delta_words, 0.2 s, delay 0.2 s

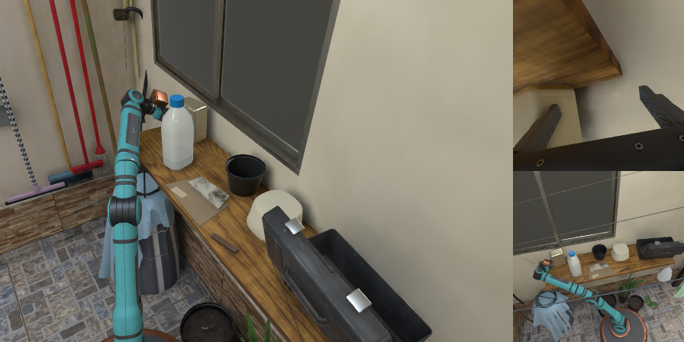R -311 885 1562, 79 50 36, -42 0 91, 109. Camera 2133, 7 60 80, 99 -11 0

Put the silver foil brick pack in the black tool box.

R right 8 near 29 cw 6 open 1
